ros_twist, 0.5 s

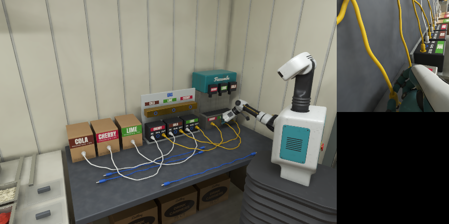R 561 -578 43, 53 -39 -75, 39 90 -20, 4, tips 18 33 106, 18 60 108, 6 45 63, -10 43 55, -22 42 51. Base. Camera -49 999 753, 56 -75 -35, -80 -60 0

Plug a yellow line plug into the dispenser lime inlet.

twist: {linear: {x: 0.000, y: -0.001, z: -0.001}, angular: {x: 0.01, y: 0.01, z: 0.00}}
gripper: {position: 0.000}
thumb: {thumb_x: 0.001, thumb_y: 0.011, thumb_z: -0.006}
index: {index_x: 0.001, index_y: -0.011, index_z: -0.007}
middle: {middle_x: 0.000, middle_y: 0.000, middle_z: 0.000}
ring: {ring_x: 0.000, ring_y: 0.000, ring_z: 0.000}
little: {little_x: 0.000, little_y: 0.000, little_z: 0.000}
cmd_vel: {linear: {x: 0.000, y: 0.000}, angular: {z: 0.000}}
